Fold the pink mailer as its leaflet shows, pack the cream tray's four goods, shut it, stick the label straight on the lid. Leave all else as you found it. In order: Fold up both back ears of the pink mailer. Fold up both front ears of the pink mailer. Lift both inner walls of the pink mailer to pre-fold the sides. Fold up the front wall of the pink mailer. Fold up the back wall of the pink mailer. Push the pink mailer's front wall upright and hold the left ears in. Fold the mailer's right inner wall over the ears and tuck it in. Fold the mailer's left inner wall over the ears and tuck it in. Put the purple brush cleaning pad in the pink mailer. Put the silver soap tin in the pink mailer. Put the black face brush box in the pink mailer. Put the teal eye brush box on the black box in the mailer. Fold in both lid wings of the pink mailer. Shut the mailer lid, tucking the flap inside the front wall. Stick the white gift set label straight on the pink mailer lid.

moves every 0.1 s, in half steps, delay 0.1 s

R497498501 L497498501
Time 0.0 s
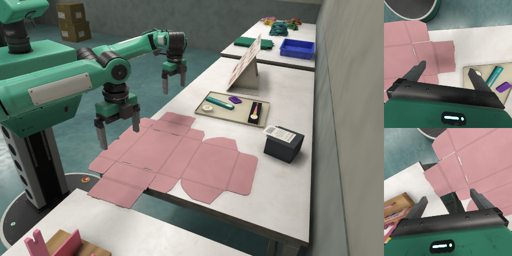C532 R453612414500600500559500581110e375569364 L486619528500600500559500580110e455587613

R497496501 L497494501
R498488499e502492501 L497486501e501486498
R497476498e502480501 L497476498e501474498
R496464500e502468501 L497466498e502464497
R496456500e503462502 L496456500e502460497
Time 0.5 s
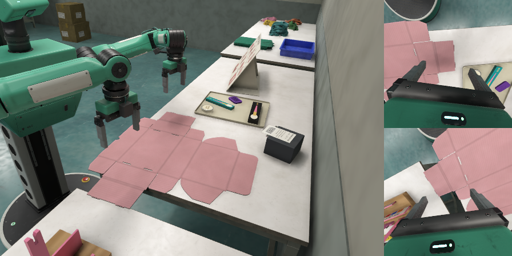C532 R454609414500600500559500581110e375567364 L486617528500600499559500581110e454584613

R497446501e503456502 L497446501e502452497
R497448501e503456502 L497448501e501450498
R497450501e503456502 L497450501e501450498
R497456501e502458501 L498454499e501454498
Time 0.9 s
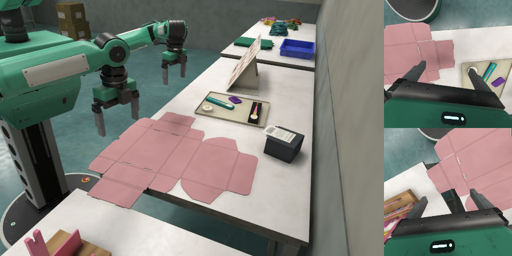C532 R453599414500600500559500581110e375558364 L486607528500600499559500581110e455575613

R498456499e502458501 L498454499e502454497
R497458498e502460501 L497458501e501456498
R496456500e502460501 L496456500e501456498
R497458501e503462502 L496456500e501456498
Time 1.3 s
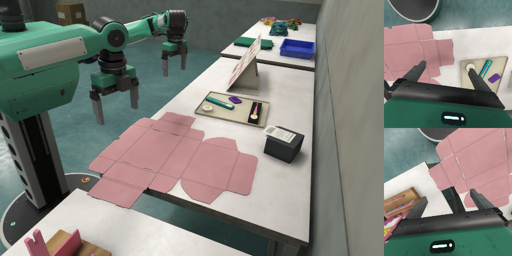C532 R453590414500600500559500581110e375549364 L486598528500600500559500581110e455566613

R497458501e503460502 L498458499e501456498
R497462501e502464501 L498460499e501458498
R496462500e502466501 L497462501e501460498
R497460498e502466501 L496460500e501460498
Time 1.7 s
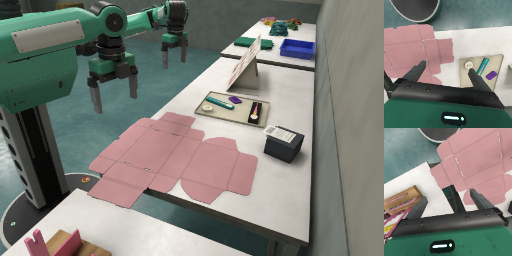C532 R453582414500600500559500581110e375540364 L486590528500600499559500580110e455558613

R497464498e503466499 L496464500e501464498
R497460501e504462500 L496458500e504458498
R497454501e503458502 L497454501e501452498
R497456501e503460502 L497456501e501454498
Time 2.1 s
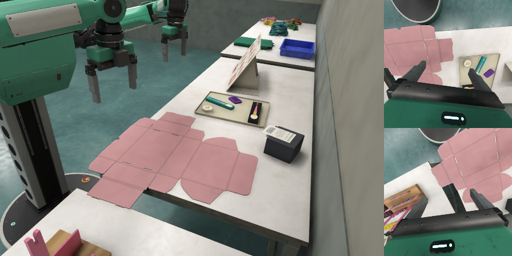C532 R453574414500600500559500581110e375533364 L486582528500600500559500580110e455550613

R496456500e502460501 L498456499e502454497
R496458500e502460501 L497458498e502456497
R497458498e502462501 L497458498e501456498
R498462499e504464500 L496462500e501460498
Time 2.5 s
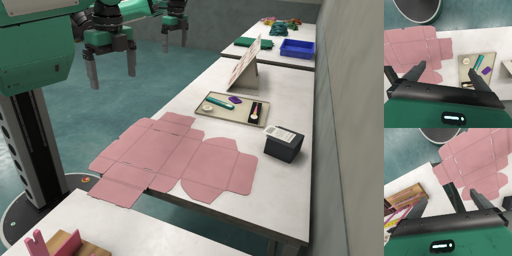C532 R453565414500600500559500581110e375524364 L486573528500600500559500581110e455541613

R497470501e503466499 L497468501e500460500
R497482501e503478499 L497480501e500472500
hold
hold
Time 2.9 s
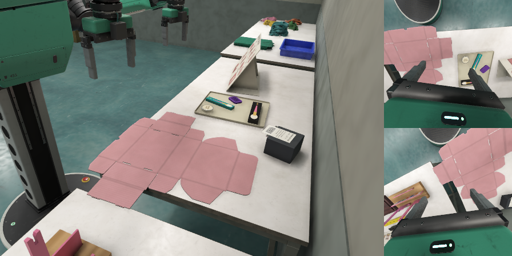C532 R453560414500600500559500581110e375517364 L486567528500600500559500580110e454534613

hold
R496496500
hold
B500501500
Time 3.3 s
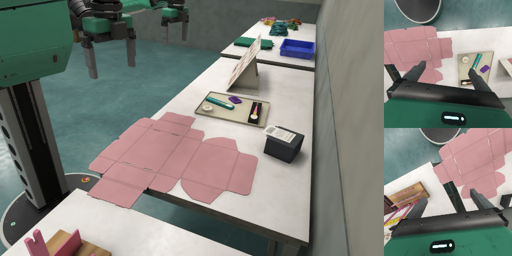C532 R454560414500600500559500581110e375517364 L486567528500600500559500580110e454534613

B499508501
B498519501
B496532502
B495543503
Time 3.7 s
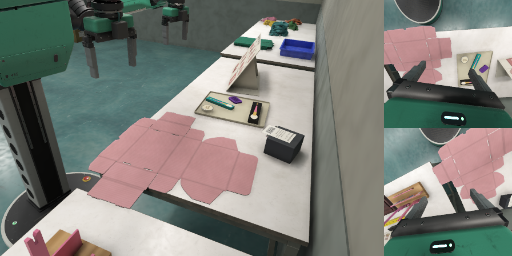C532 R455560416500600501559499581110e377517367 L487566530501600500559500581110e456534616

B494553504
B493559504
B492562504
B492564504
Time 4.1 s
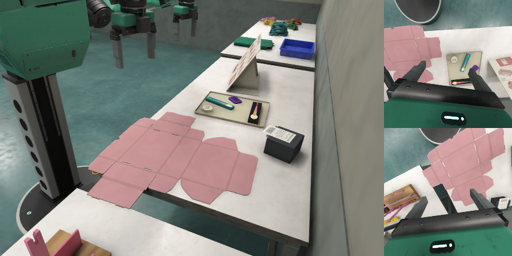C532 R466559437500600500558500582110e389517386 L497567551500600500558500581110e465534636

B492563504
B493560504
B494554504
B495545504
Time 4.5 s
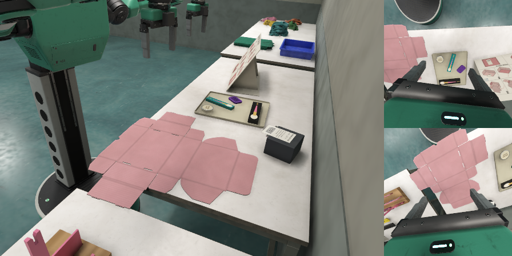C532 R480559462500600500557500582110e403517409 L510567576500600499557500582110e476534660

B496536503
B497524502
B498511500
hold
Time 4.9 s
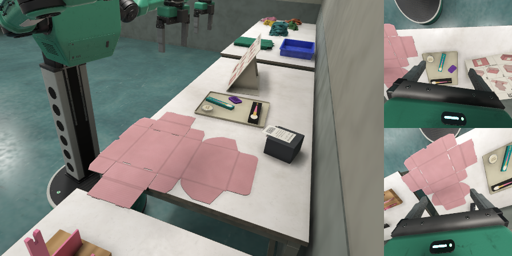C532 R488559477499600500556500583110e411517423 L517567591500600499557501582110e483534675

hold
hold
hold
hold
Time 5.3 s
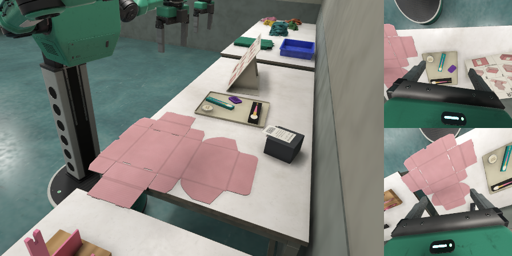C532 R487559476500600501556500583110e411517424 L516566590500600500557500582110e483534675

hold
hold
hold
hold
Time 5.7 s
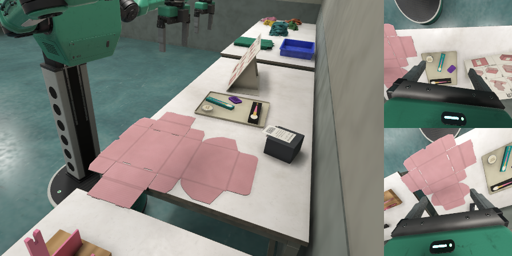C532 R488559477500600500556500583110e411517424 L517567592500600499557500582110e483534676

hold
hold
R498500503503502499500
R496504510509504501500
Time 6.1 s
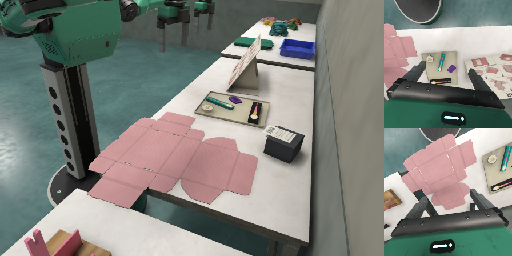C532 R488559477500600500556500583110e411517424 L517567591500600499557500582110e483534676

R495510516516508501500e499510494
R496516526523514500500e495510492
R497518536529520502500e495516490
R496518545537524504500e496524488
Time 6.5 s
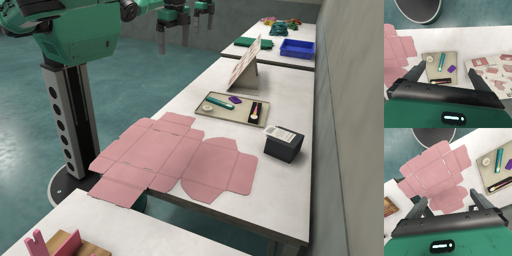C532 R488562480499599511561492579110e410518423 L517567591500600500557500582110e483534675

R497516550543530506500e491526485
R498512556550538510500e488534481
R502504558557544514500e487536480
R508494559563550520500e485538479
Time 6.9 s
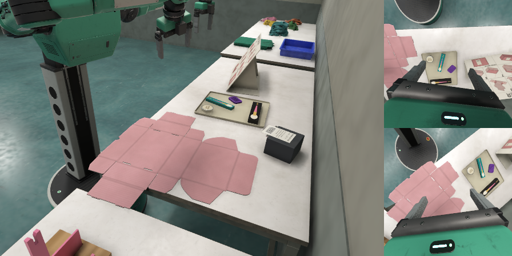C532 R488565490500592540577475558110e408523419 L517567591500600499557500582110e483534675

R515486552567556525500e483544478
R525476544571564533500e477544476
R535470527578570541500e477550476
R546466505580574550500e471550475
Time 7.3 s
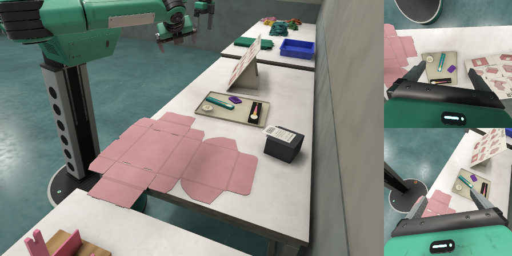C532 R492563502510565576596475509110e404531415 L517567591500600499557500582110e483534676

R557468481584578557500e468550475
R566482454587580564500e465552476
R573498425588580571500e466558479
R573522397591582578500e462554478
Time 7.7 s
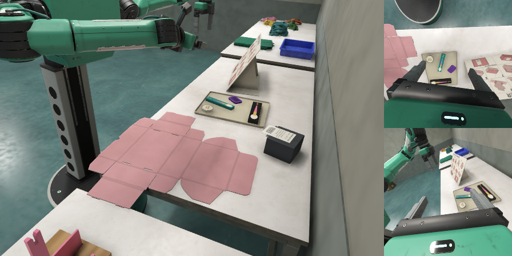C532 R504558499539523589585526455110e397541409 L517567591500600499557500582110e483535675

R566556376593584581500e458558481
R551592357595586585500e455554481
R530624346594586587500
R502660346592586590500
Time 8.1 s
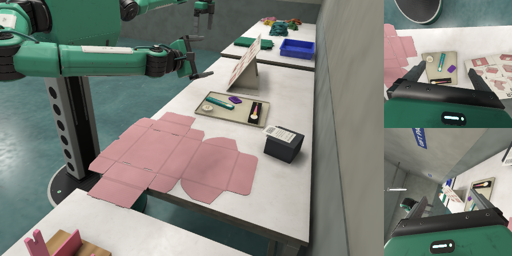C532 R518568474579507561520591463110e389551405 L517567591500600499557500582110e483534676

R471674354589586588500
R439680368584586585500
R410676383578588584500
R395652404567584577500
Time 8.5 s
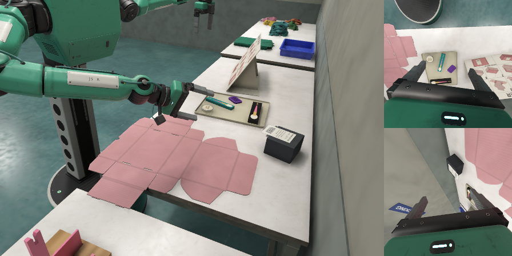C532 R514603444590539520457583534110e378560402 L517567591500600499557500582110e483534676

R392614416558580569500e462516493
R397568424548574558500
R404530435541568551500
R405512448536564548500
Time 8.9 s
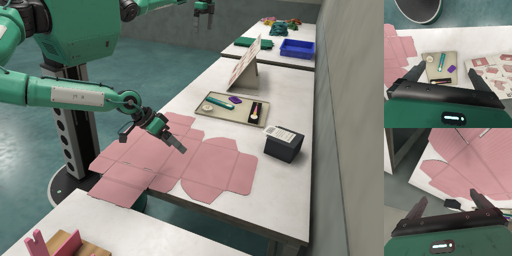C532 R492628426565576499463533587110e369563400 L517567591500600499557500582110e483534676

R408502462531558545500
R412496476528550541500e482494496
R418490484523544538500e483498497
R423486492523538535500
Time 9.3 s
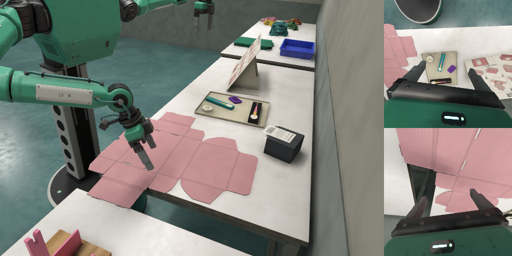C532 R473630417536593497498504600110e364560399 L517567591500600500557500582110e483534676

R431482497519532531500
R442482499515528526500
R451482503512522522500
R461484502510516518500
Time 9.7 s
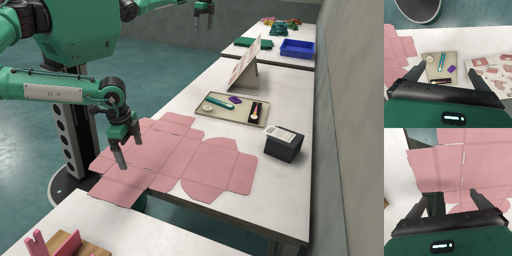C532 R458628416514599505523492597110e360559398 L517567591500600500557500582110e483534676

R469488500508512514500
R481492500504506509500
R492494502502502504500
hold
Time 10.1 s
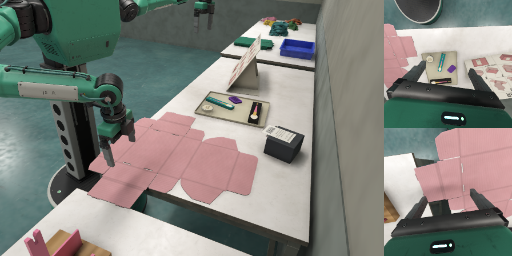C532 R452626416504599510533490594110e358557398 L517567591500600500557500582110e483534676

hold
R497500501
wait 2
R497498501
hold
R496498500
hold
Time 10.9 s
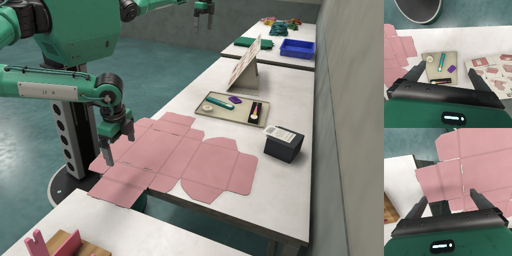C532 R452626417503599510533489594110e358557398 L517567591500600500557500582110e483534676

R497498501
R502500501500500500460 L495504492500500500460
R511502497500500500460 L493526462500496500460e521478478
R520506494500500500460 L490550430497494501460e537470459
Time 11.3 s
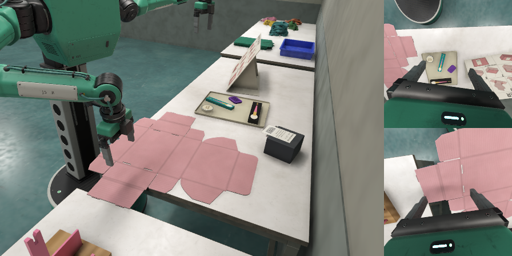C532 R452625417503599510533489594106e358557398 L517567591500600499557500582106e483534675

R525510490500500500460 L488562413497494501460e548472450
R525510490500500500464 L488564410497494501464e552472438
R525508490 L487562412497494501500e553468430
R524506491 L484560412497494501500e552464424
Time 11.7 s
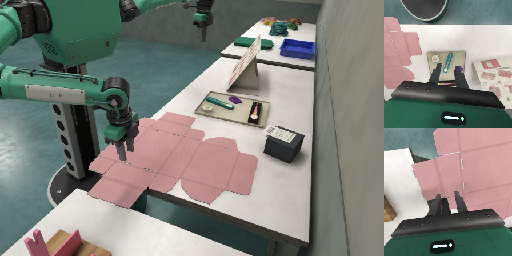C532 R457627415503599510533489594030e363558398 L515579575499600499553501585030e492528666

R526506493 L484560412496494500500
R526508493 L486562413496494500500
R526508493 L487564412496492500500
R526508493 L489562411497492501500
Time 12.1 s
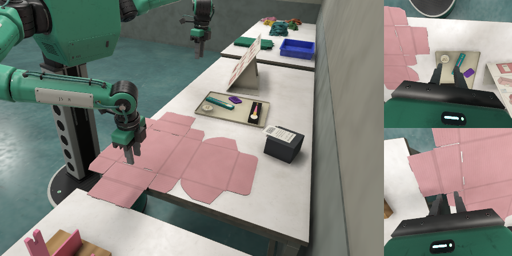C532 R463629413503599510533489594030e369560400 L512592556499600497549503587030e502522650

R524508491 L488562410497494501500e545496398
R524510491 L488560413496494500500e537500398
R523510493 L487562412496494500500e534508396
R522512495 L488562413496494500500e530518396
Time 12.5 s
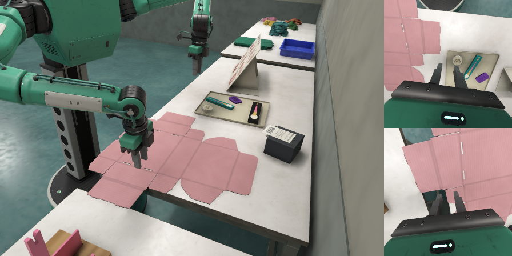C532 R468632411503599510533489594030e374561401 L510606538498600496545505589030e511521629

R519514493 L488562413497494501500e525524395
R519518493 L489562411497492501500e520530399
R519520493498502499500 L488560410496492500500e514534398
R518520494 L488562413496494500500e509538402
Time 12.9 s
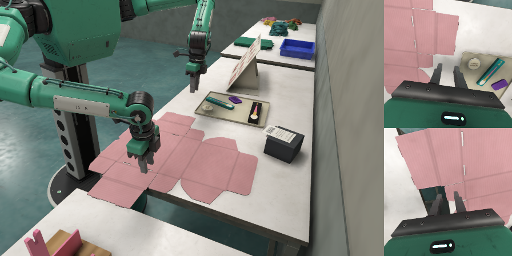C532 R473635410503599510533489594030e379563403 L508619520497600494541507591030e516526608

R516520493 L494564419496494500500e504544406
R516520493 L506568430497494501500e501550423
R517522496 L526574450497494501500e499556441
R514520497 L541572469497494501500e499556460
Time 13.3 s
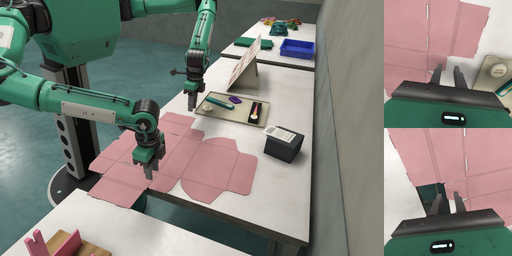C532 R477640408503599510534490594030e383565405 L507633503497600492536509593030e518534589

R507512500 L532546487
L512516500498498499500
R497496501
hold
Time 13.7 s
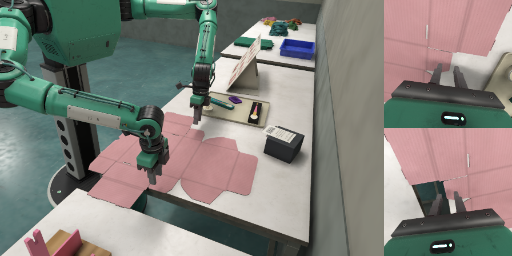C532 R479643407503599510534490594030e385567406 L512643498496600491534510594030e517541584

hold
hold
R501496503
R501496503 L499496502
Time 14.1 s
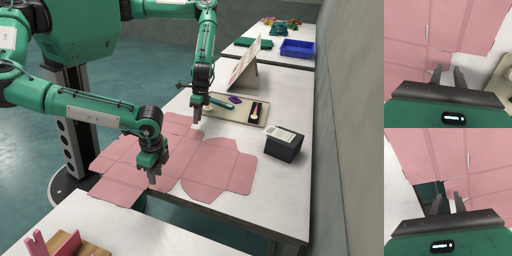C532 R479643407504599510534490593030e385567406 L512643498497600491533510594030e517541584

R501496503
hold
hold
R499532502 L498530503
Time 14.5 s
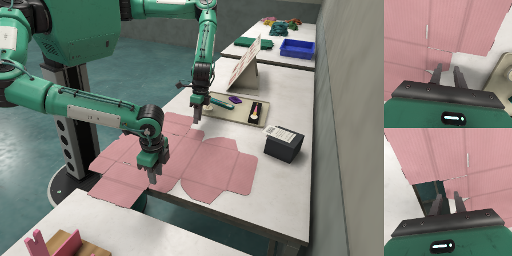C532 R479643407504599510534490593030e386566406 L512643498497600491533510594030e518541585

R497562501 L496556502
R499560502 L496554502
R502534501 L498532499
R499520502 L497522501e497514489
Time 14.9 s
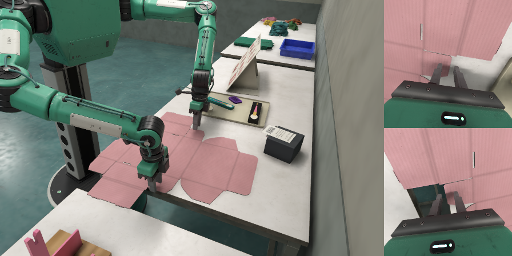C532 R479652407503599510534490593030e387571408 L512651498496600491533510594030e517547583

R498518503 L496518502e497514489
R498512503 L498514503e498510492
hold
L497514501499500502500
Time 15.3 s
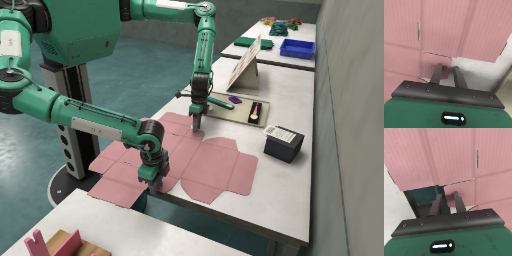C532 R480655407504599510534489593030e388573409 L512653498497600491534510594029e517548581

hold
R498510503
R498504503 L497506498
R500496507 L494500494
R502496515 L492500486
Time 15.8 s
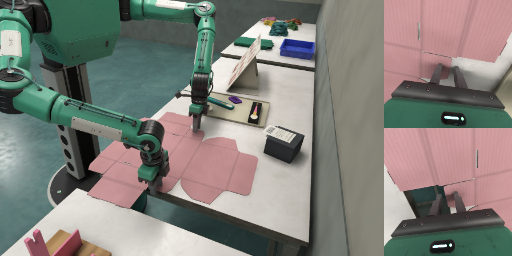C532 R480655407504599510534489593030e388573409 L512653498497600491533509594030e517548581

R507496523 L489500479
R503496518 L491500485
hold
hold
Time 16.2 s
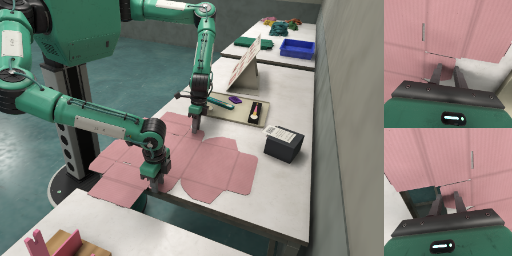C532 R480654410503600509534490593030e388573409 L511653496497600492533509594030e517548579

hold
R513496520 L505498508
R522494533 L515496521
R527492543 L525496532
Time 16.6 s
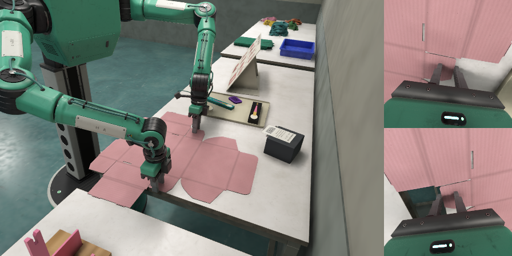C532 R481654411503600509534491593030e389573409 L512653497497600492533509594030e517548580

R526492542 L522494533
R518490528 L511490521e503492518
R506488513 L501486506
R500482507 L499480494
